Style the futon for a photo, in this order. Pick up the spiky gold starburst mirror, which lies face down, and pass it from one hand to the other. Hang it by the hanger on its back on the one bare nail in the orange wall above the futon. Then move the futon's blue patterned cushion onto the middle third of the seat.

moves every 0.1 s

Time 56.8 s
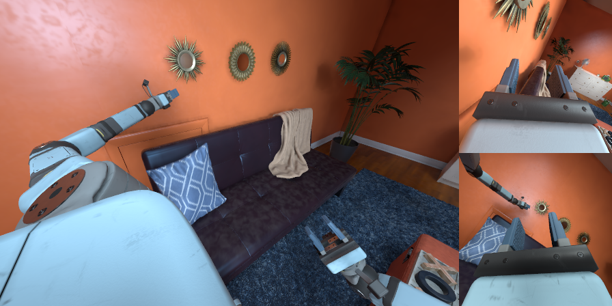C531 R556595313436436543574435514045e622572216 L423540479558472576573477436055e372563347

hold
hold
L501501500
L501503501499500500500
L503505503499499500500
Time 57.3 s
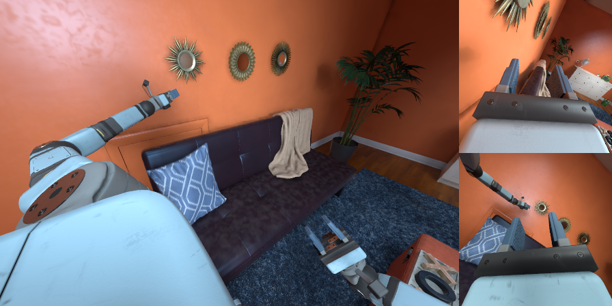C531 R556595313436436543574435514045e622572216 L423540479558472576573477436055e372563347

L506508506498497501500
L508512508497496501500
L511516510496496501500
L513520512495495501500
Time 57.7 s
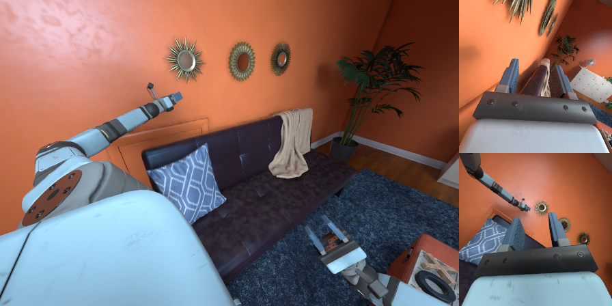C531 R556595313436436543574435514045e622572216 L427545483555476580576475441055e374565350

L515524513493494502500
L518526513492494503500
L521528513491494504500
L523531513490493505500
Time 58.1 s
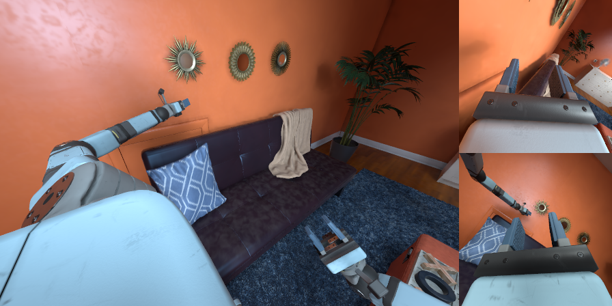C531 R556595313436436543574435514045e622572216 L435557488548488587583473451055e378566354

L525534512489493507500
L527536510488493509500e514500515
L527538507487493510500e515501515
L528539505485494512500e516497516
